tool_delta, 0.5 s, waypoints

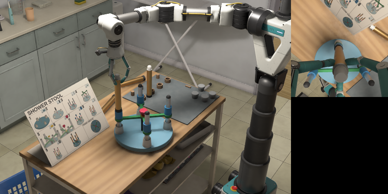R -137 1039 1771, 2 100 3, 38 -4 92, 23, tips 0 -17 197, 16 10 198, -16 10 198. Base. Camera 1383, 0 54 84, 100 0 0

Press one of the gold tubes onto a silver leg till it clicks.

R501501497500500500514t500529488i462477480m538477480
